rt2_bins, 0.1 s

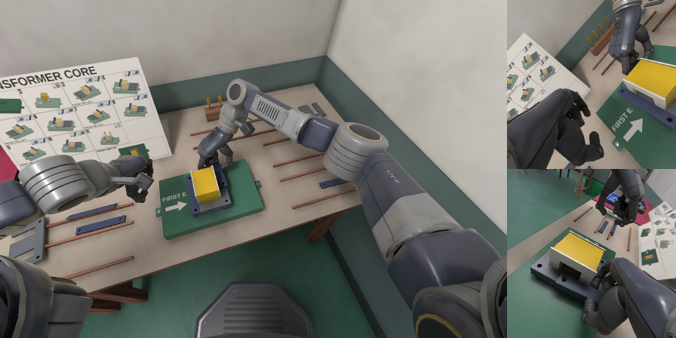R 474 108 52, -23 -9 -97, -35 94 0, 10, tips 17 29 106, 18 64 108, 6 45 62, -10 43 56, -22 42 51. L 382 271 113, 1 0 -100, -100 0 -1, 17, tips 17 -25 106, 17 -70 108, 6 -43 74, -10 -41 66, -22 -39 59. Base. Head 0 55. Camera 105 2 593, 57 0 -82, 0 -100 0

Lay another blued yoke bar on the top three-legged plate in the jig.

0 128 128 130 128 128 128 212 127 126 127 127 129 128 128 128 128 128 128 128 128 128 128 128 128 128 128 128 128 211 128 128 128 128 128 128 128 128 128 128 128 128 128 128 128 128 128 128 128 128
